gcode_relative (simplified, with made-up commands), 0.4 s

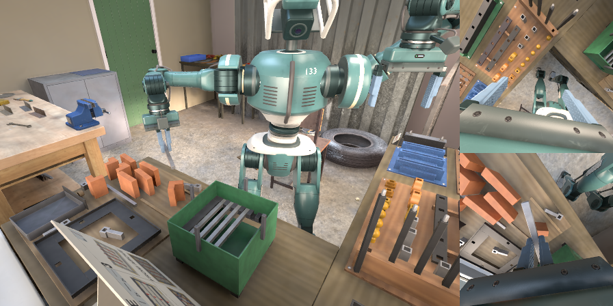R 272 -406 198, 11 7 -99, -52 85 0, 11. L 339 241 396, 0 0 -100, 0 -100 0, 110. Base. Camera 972 -78 574, -87 -14 -48, -14 99 -2

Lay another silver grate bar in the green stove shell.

T1 G91 G1 X56.8 Y71.9 Z21.9 A-0.1 B0.1 C-14.1 S0.3
